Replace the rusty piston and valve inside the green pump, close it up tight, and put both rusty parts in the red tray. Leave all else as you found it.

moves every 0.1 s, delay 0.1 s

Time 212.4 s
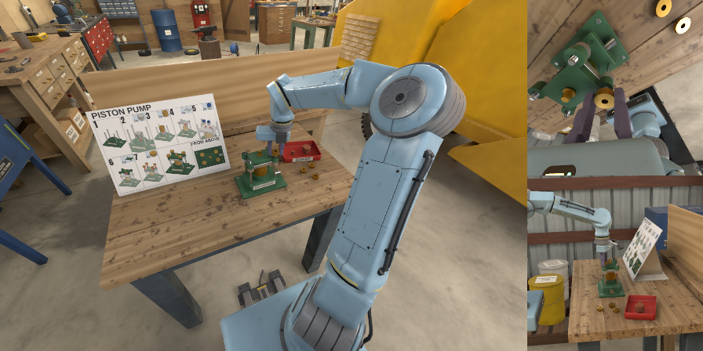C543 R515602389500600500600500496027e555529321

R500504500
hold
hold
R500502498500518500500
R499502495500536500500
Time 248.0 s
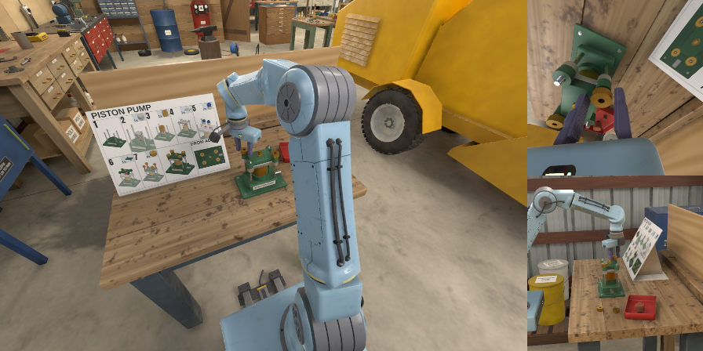C543 R480603395500600500411500545038e519529327

R499500492500444499500
R501500491500445499500
R503500492500447500500e514499500
R504500493500448500500
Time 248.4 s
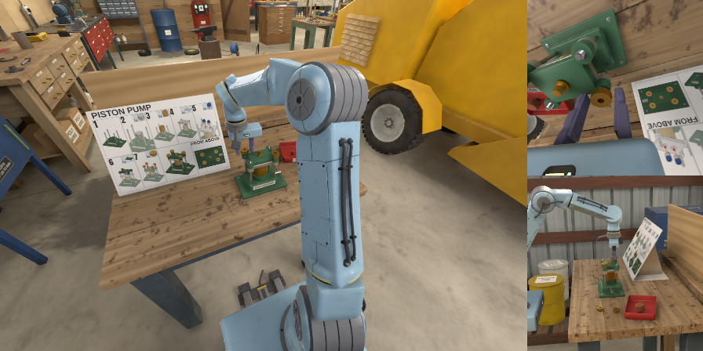C543 R480603392500600500407500464038e523528326

R505500494500447500500
R506500495500447500500
R508500497500447499500
R508501498500449499500
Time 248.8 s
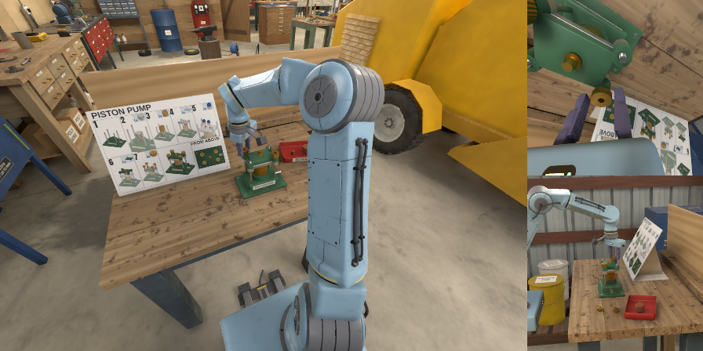C543 R483603389500600500461500408038e528528326

R508500499500448500500e516503505
R508500501500450500500e517504507
R507500503500450500500
R506500504500450500500
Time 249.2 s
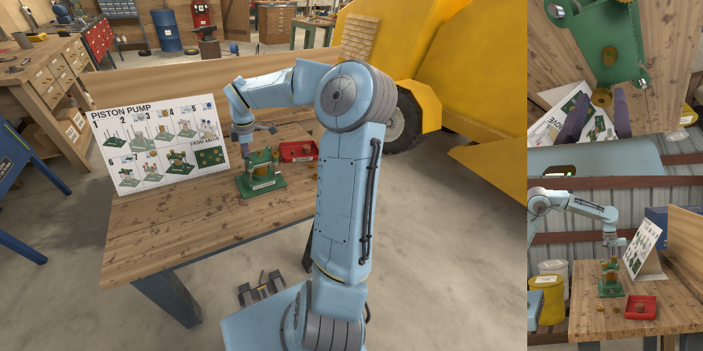C543 R486603389500600500536500407038e535529328

R506500506500450499500
R505500506499450499500
R503500507499449500500
R503501507500451500500e512511513
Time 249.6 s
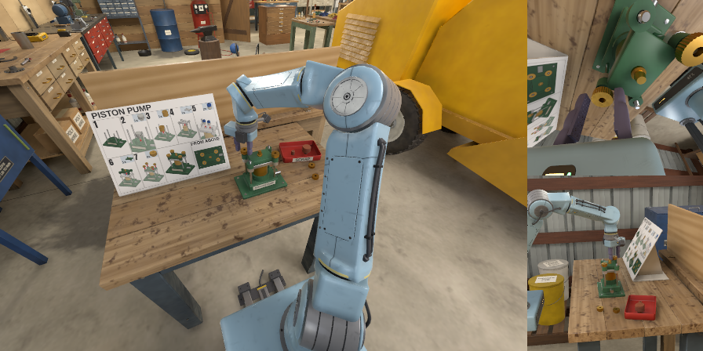C543 R488603392500600500591500458038e540532331

R500500506500459500500
R497500504500469500481
R496500502500482500500
hold
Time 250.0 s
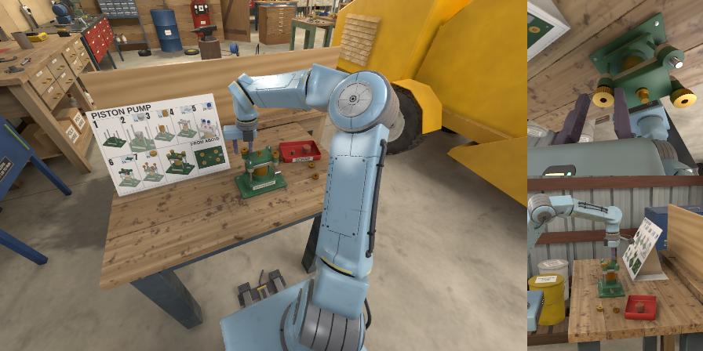C543 R488603394500600500599500513035e544536336

R500500500
hold
hold
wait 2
R500500498500518500500
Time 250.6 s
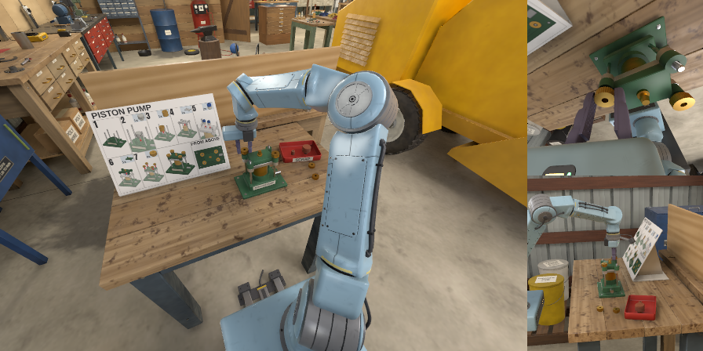C543 R488603394500600500599500515026e544536336

R500500496500537500500
R499500495500545500500
R498500494500549500500e492493491
R497500495500550501500
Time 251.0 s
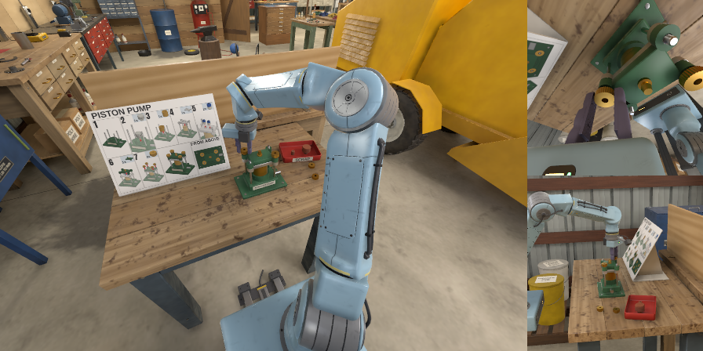C543 R488603393500600500596500471026e541533334

R496500495500551501500
R495500496501551500500
R494500497501553500500
R494500498501553501500
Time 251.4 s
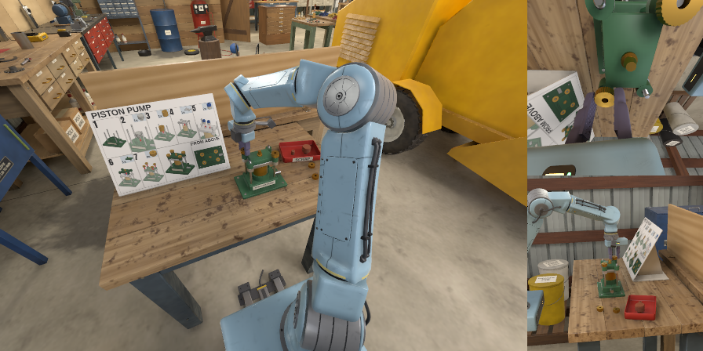C543 R486603391500600500549500413026e536530330

R493500499501551501500
R493500500501551500500e489498497
R494500502501552500500
R494500503501552501500
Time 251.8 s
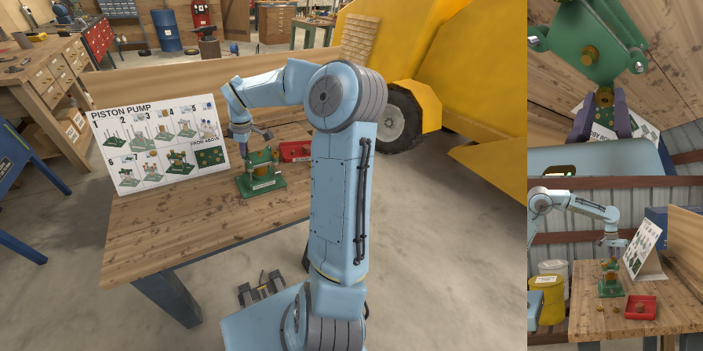C543 R484603390500600500471500404026e530529327

R495500504501553501500
R495500505500553500500
R497500506500555500500
R498500506500554501500
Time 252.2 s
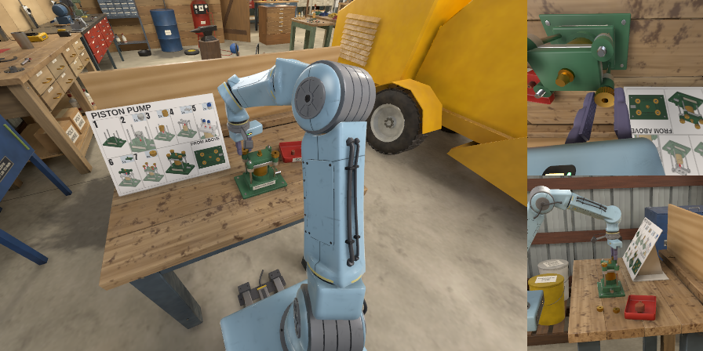C543 R482603392500600500411500454026e525528327

R499500506501554501500
R500500506500555501500
R502500506500555501500e493501501
R503500506500554501500e494500500
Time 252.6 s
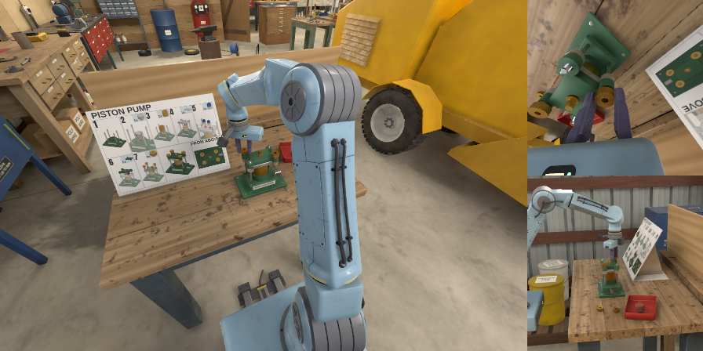C543 R481603394500600500406500534026e520528326

R504500505500554501500e493500498
R505500504500555501500e493499497
R505500502500554501500e494499496
R506500501500554500500e494498495
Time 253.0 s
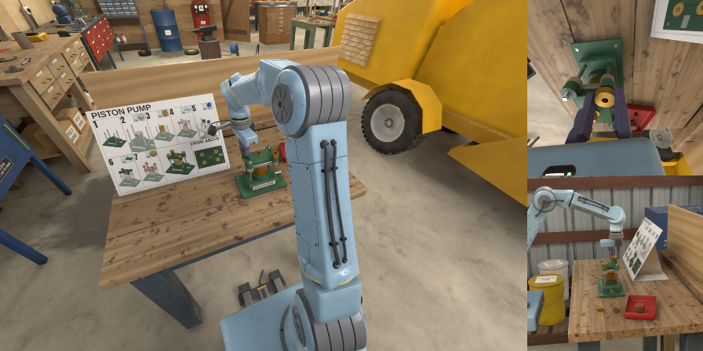C543 R483604396500600500461500592026e516528325

R506500500500555500500e494498494
R506500499501555500500
R505500497501554500500
R504500496500554500500
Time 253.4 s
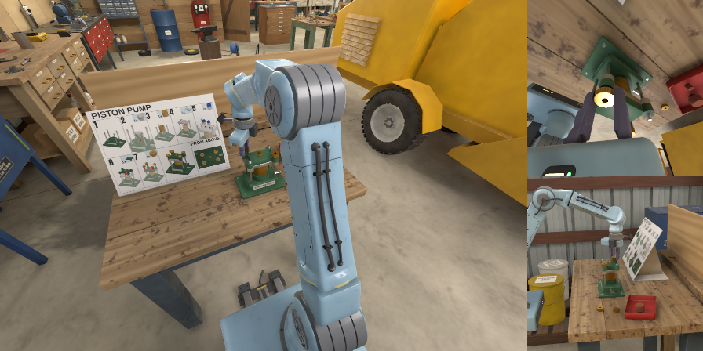C543 R486604396500600500542500591026e513528323

R504500495500553500500
R503500495501549500500
R501500496501540500500
R500500497500523500500
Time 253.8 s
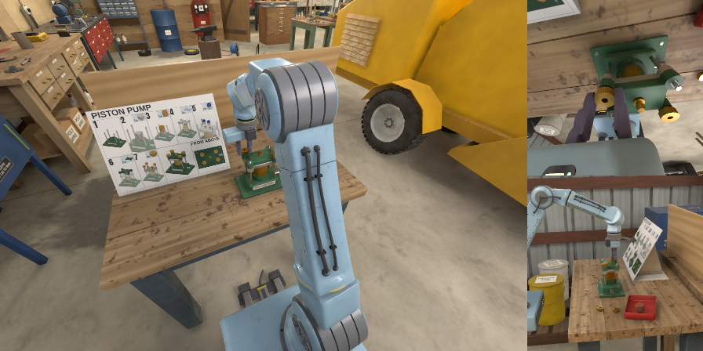C543 R487604395500600500594500534026e510527320

R500500499
hold
hold
R500500500500500500511
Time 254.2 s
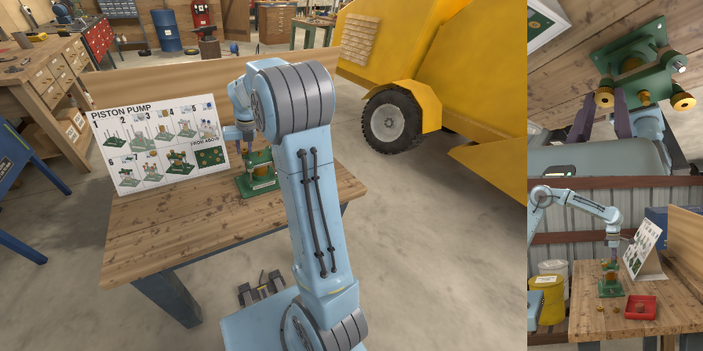C543 R488604394500600500599500515026e509526319

hold
hold
hold
R500500500500497500500
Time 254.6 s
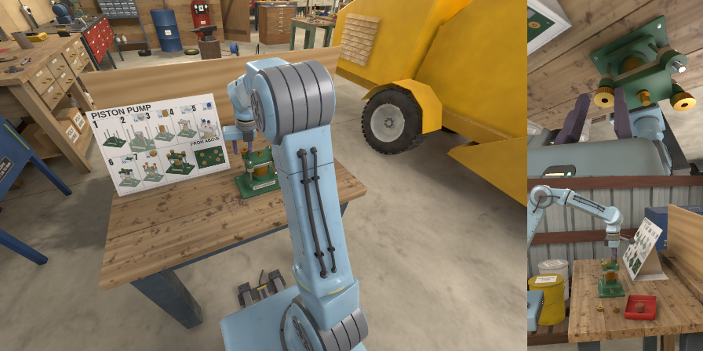C543 R488604394500600500599500514038e509526319

R501500502500487500500
R502500504500475500500
R500500506500461500500
R497500507500452500500e510503510
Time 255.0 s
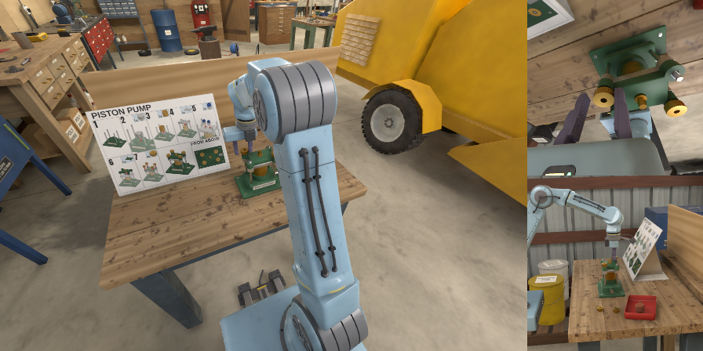C543 R488604394500600500596500528038e510527320

R495500506500448500500
R494500505500445500500
R492500503500444499500
R491500502500443499500
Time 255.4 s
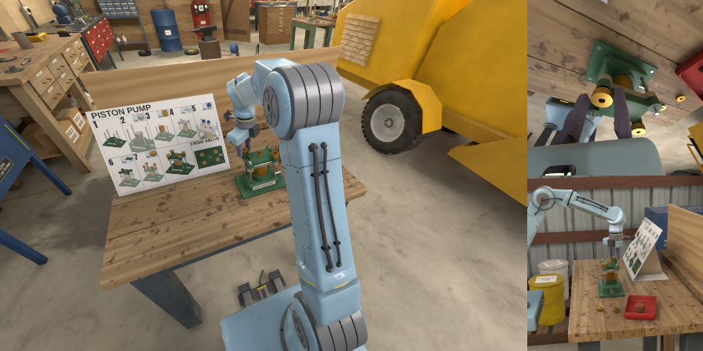C543 R487604397500600500553500585038e513528323

R491500500500445500500
R492500498500445500500
R493500496500445500500e510501505
R493500495500445499500
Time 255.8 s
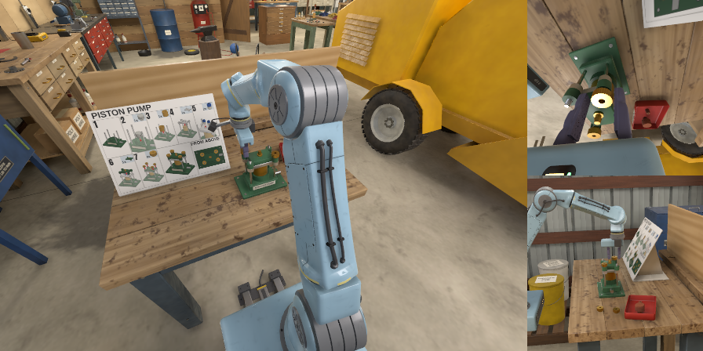C543 R483604397500600500462500592038e516529326

R495500494500444499500
R496500492500445500500
R498500492500445500500
R499500492500444499500
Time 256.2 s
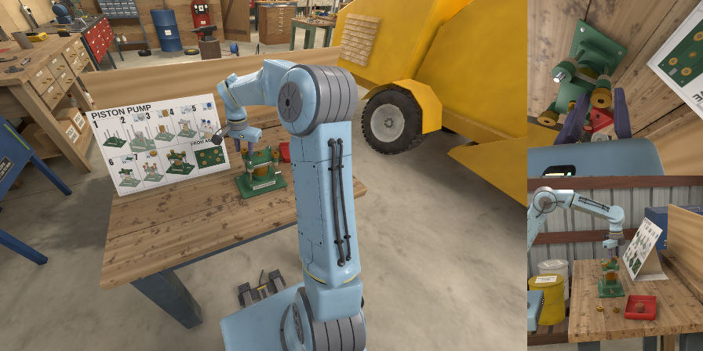C543 R480604395500600500406500533038e520529327

R501500492500446499500e513499501
R503500492500447500500
R505500493500448500500
R505500494500448499500
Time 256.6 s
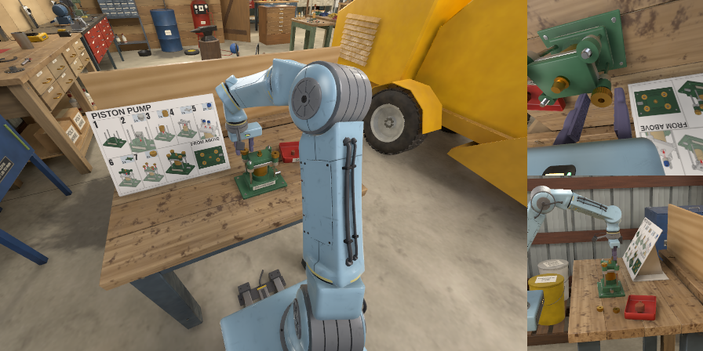C543 R480604391500600500412500453038e525528327

R507500495500448499500
R507500497500448500500
R508500498500448500500e516503504
R508501500500448500500
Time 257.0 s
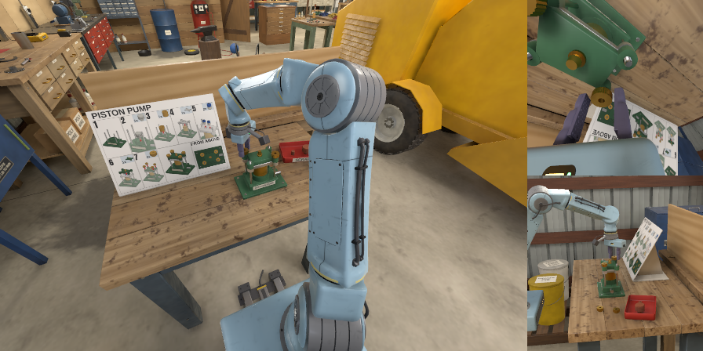C543 R483604389500600500462500407038e530528326

R508500502499450500500
R507500503499450499500
R506500504500449499500
R505500505500450500500
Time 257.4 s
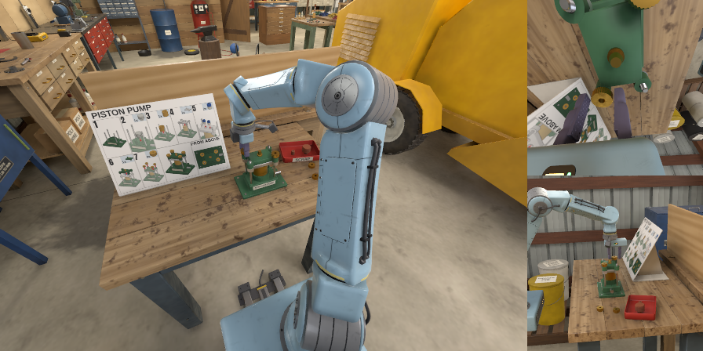C543 R487604390500600500547500412038e536530329

R505500506500449500500e515509511
R504500507500450500500
R502500507500451500500
R499500506500459500500
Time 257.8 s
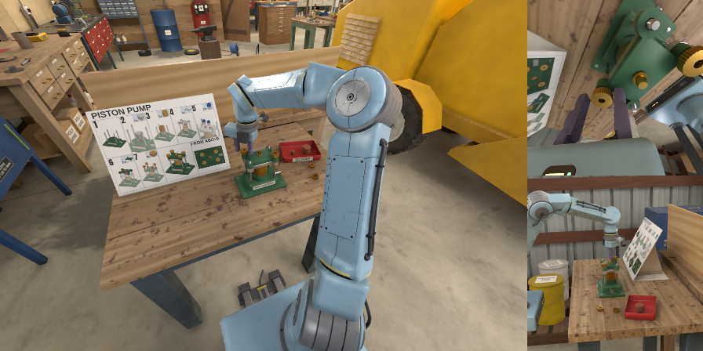C543 R489604392500600500595500468038e542533333

R497500504500471500481
R497500502499483499500
hold
R500500500500499500500
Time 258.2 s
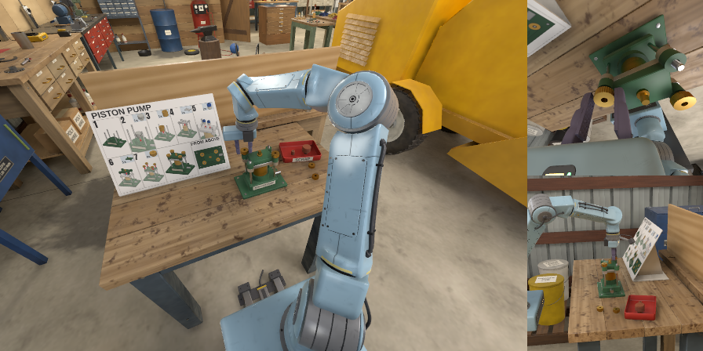C543 R488604394500600500599500514027e543536336

hold
hold
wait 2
R500500498500518500500
R500501496500536500500
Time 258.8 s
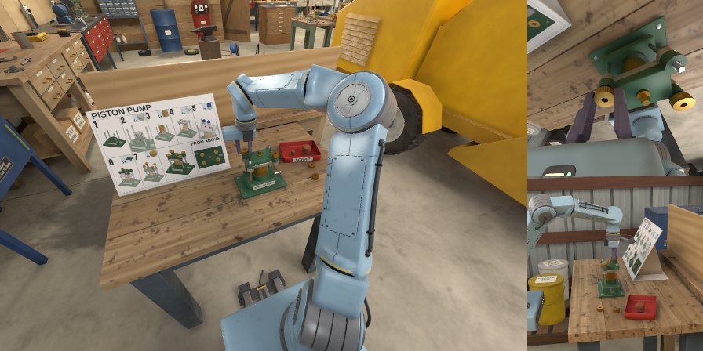C543 R488604394500600500599500515026e543536336

R499501495501545501500e495493492
R498501495501549501490
R497501495500549500500
R496501495500550500500
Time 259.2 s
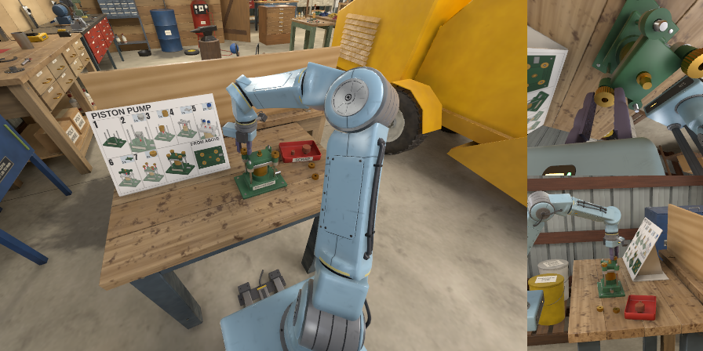C543 R487604392500600500588500453026e540533333

R495501496500551500500
R495501497500550501500
R494500498501550501500e490496494
R494500499501551500500
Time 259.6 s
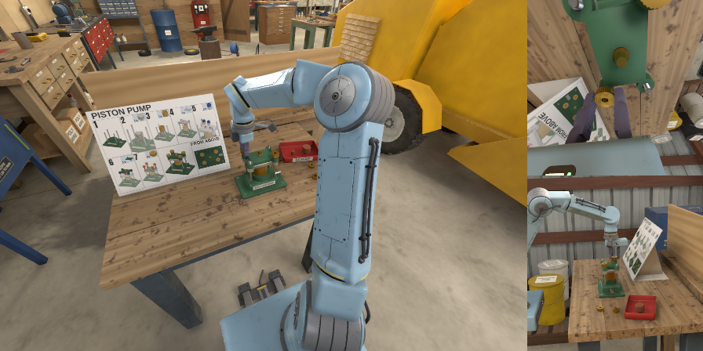C543 R486604390500600500532500405026e535530329

R493500500501553500500
R494500502501553500500
R494500503501552500500
R495500504501552500500
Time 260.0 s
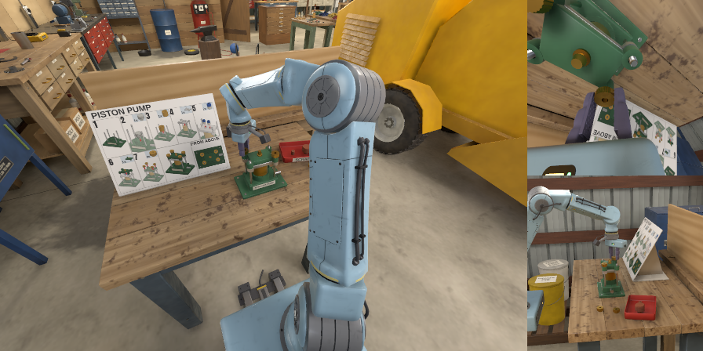C543 R483604390500600500464500407026e529529327

R496500504501553500500
R497500505501553500500
R497500506501554500500e491501501
R499500506500553501500
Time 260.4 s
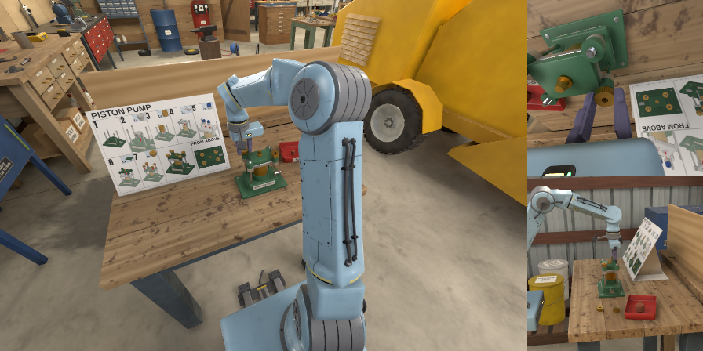C543 R481604392500600500408500461026e523528326

R500500506500555501500
R501500506500555501500
R502500505501555501500
R504500505501556501500
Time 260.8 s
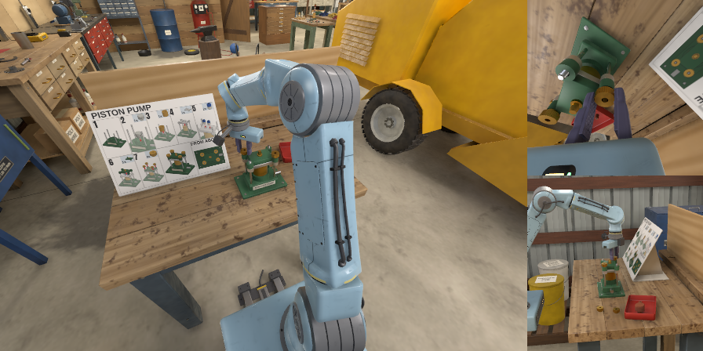C543 R482604395500600500413501550026e519529326

R504500504500555501500
R505500502500556501500
R505500501501555501500
R505500500501555501500e496498495
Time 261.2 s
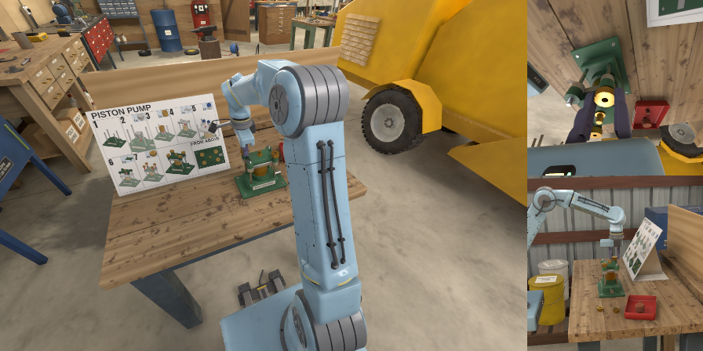C543 R483604397501600500470501595026e515528325

R505500499500556501500e497498495
R505500498500554501500
R504500496501554500500
R503500495500554500500
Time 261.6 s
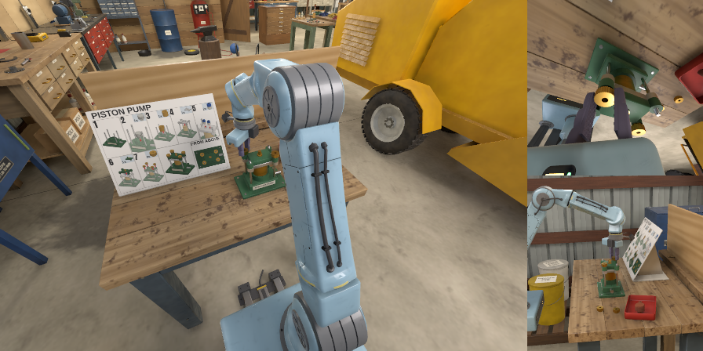C543 R486604396500600500558500582026e513528323

R502500495500552500500
R501500496500541500500
R500500497501526500500
R500500498501517500500
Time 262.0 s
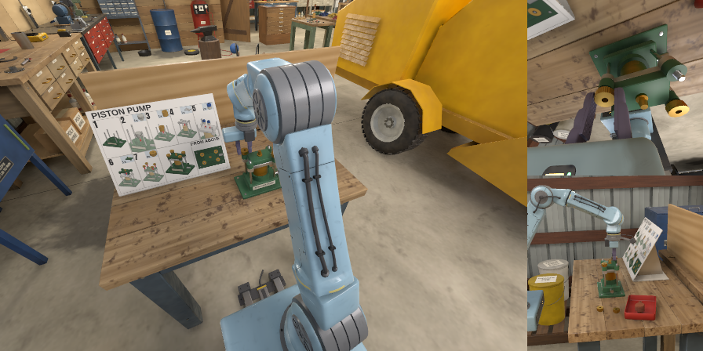C543 R488604394500600499597500522026e509527319

R500501498500516500500e493500496
R500501498499516501500e484501495
R500501498500515501500e478503493
R500501499500509500500
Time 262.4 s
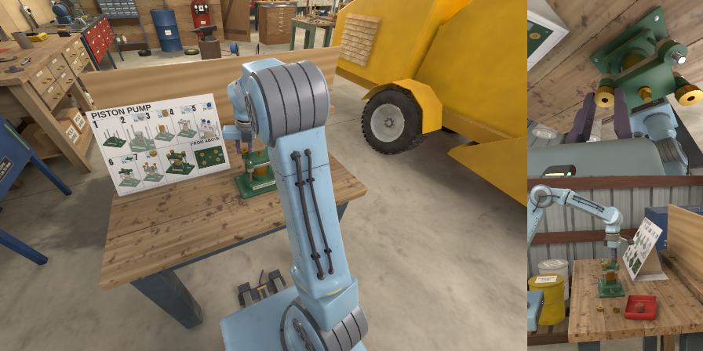C543 R488604393500600500600500502027e505526317

hold
hold
R500501499500508500500e484503496
R500501499500514500511e473506493
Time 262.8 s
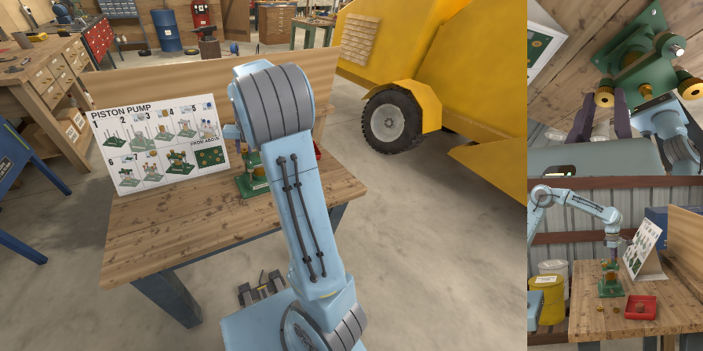C543 R488604393500600500600500492027e502527316

R499501499500510499500
hold
hold
R500499500
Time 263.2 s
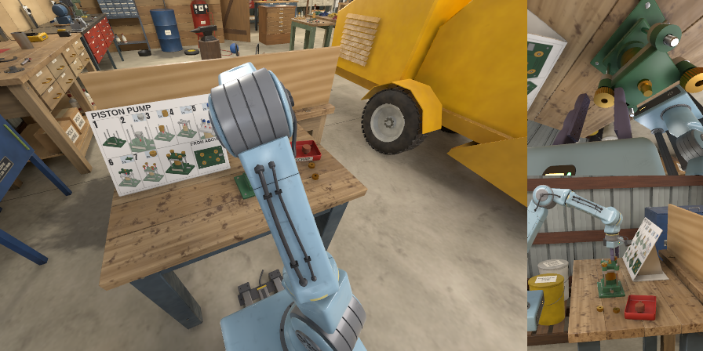C543 R488604393501600500598500479038e495529314

R501493500e496501497
R503484499e494500495
R504478499500496500500e497498494
R508476501500489500500e502497496
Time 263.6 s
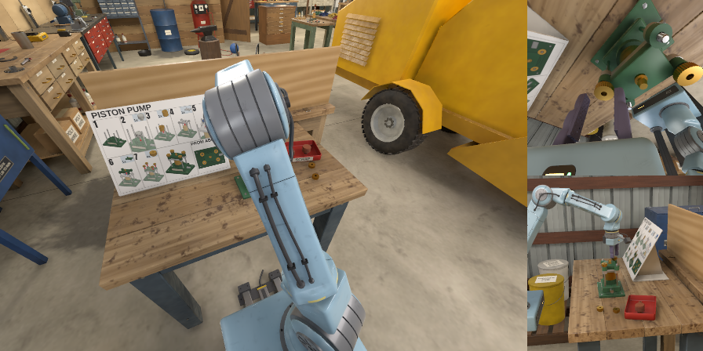C543 R488599392500600500598500480038e494529313

R516485502500475500500e511495499
R524495502500462500500
R529500502500456500500
R530502502500453500500
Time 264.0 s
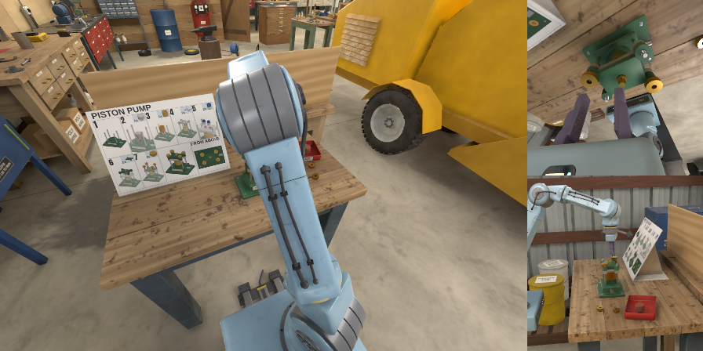C543 R496594393500600500597500523038e498526312

R530502502500452500500
R529501502500453500500
R530501502500453499500
R529502502500454499500
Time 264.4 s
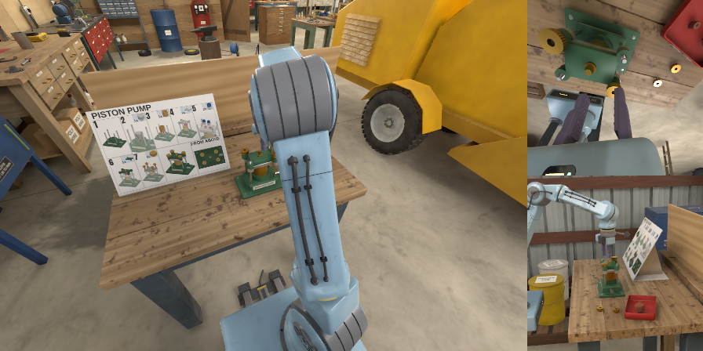C543 R510595394500600500558500581038e508524313

R528502502500454500500
R529502502500454500500
R528501502500455500500
R528501502500455499500
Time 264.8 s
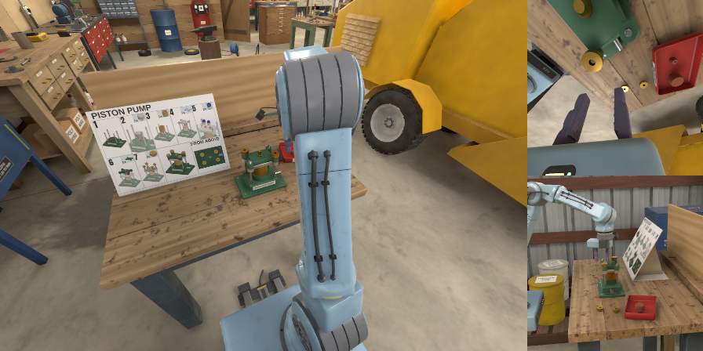C543 R522596394500600500492500600038e516523315

R528501502500455499500
R528501502500455500500
R529501502500454500500
R528503502500455499500
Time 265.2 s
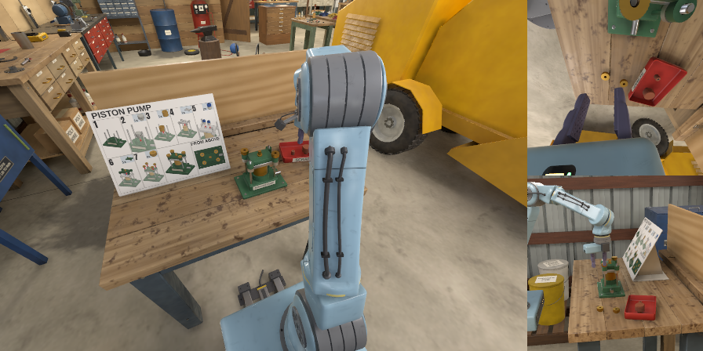C543 R535596395500600500431500573038e523523316

R527510502500456499500
R526519502500458500500
R520534502500468500500
R511546501501482500500
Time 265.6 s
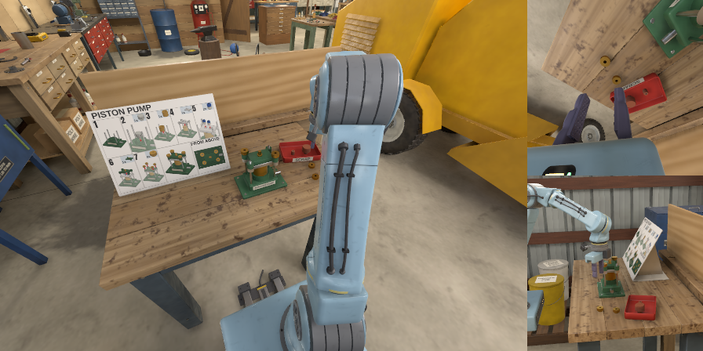C543 R545601395500600500403500523038e530524319

R503551501501492500500
R502551500
R500541500
R499527500
